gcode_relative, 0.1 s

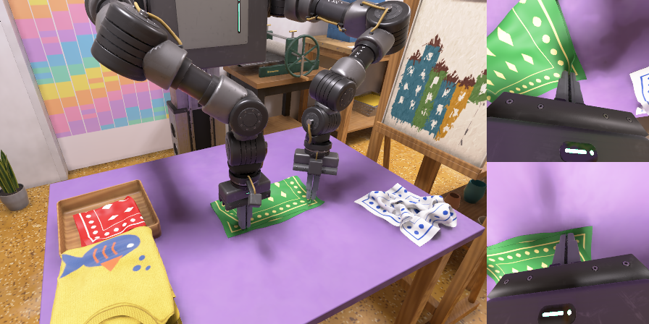R 526 -97 824, 0 0 -100, 1 -100 0, 2. L 507 115 826, 13 -10 -99, 63 77 0, 2. Base. Camera 1025 -343 1335, -77 37 -52, 44 90 0

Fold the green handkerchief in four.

T1 G91 G1 X0.2 Y0.5 Z-0.6 A0.0 B0.0 C0.0 S0.0
T2 G91 G1 X0.1 Y0.3 Z-0.7 A0.0 B0.0 C0.0 S0.0
